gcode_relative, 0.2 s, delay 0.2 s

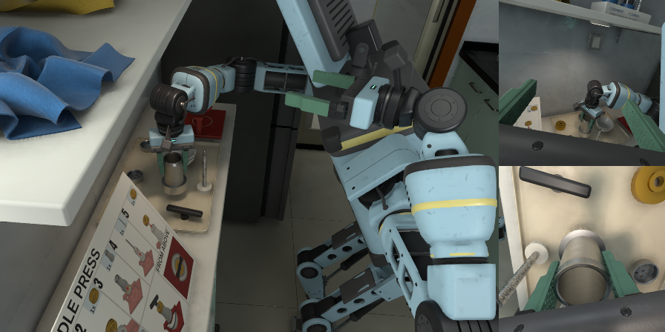R 562 17 100, 0 -1 -100, 95 30 -1, 51. L 275 264 490, 89 -45 -7, -46 -89 -5, 110. Base. Camera 374 886 789, -2 -79 -61, -100 -3 7

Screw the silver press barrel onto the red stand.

T1 G91 G1 X1.4 Y-34.1 Z24.5 A0.1 B-0.2 C8.0 S40.0
